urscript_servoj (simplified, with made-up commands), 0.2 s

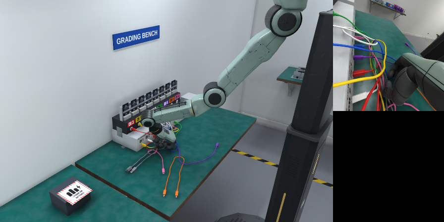R joints -35 30 41 -20 -98 166, 525 193 7, 23 -3 -97, -56 -82 -11, 4, tips 22 40 128, 24 73 130, 8 53 90, -13 49 79. Torso joints 804. Base. Camera -301 1133 860, 58 -68 -45, -75 -66 2
servoj([-0.6104, 0.5186, 0.7238, -0.3441, -1.7027, 2.8967])
rq_move(247)
set_thumb([0.022, 0.040, 0.128])
set_index([0.024, 0.073, 0.130])
set_middle([0.008, 0.053, 0.090])
set_ring([-0.013, 0.049, 0.079])
set_torso([0.804])
set_base([0.000, 0.000, 0.0000])

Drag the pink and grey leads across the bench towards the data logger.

servoj([-0.6081, 0.5334, 0.6854, -0.3432, -1.6786, 2.9018])
rq_move(246)
set_thumb([0.022, 0.040, 0.129])
set_middle([0.008, 0.052, 0.089])
set_base([0.000, 0.000, 0.0002])
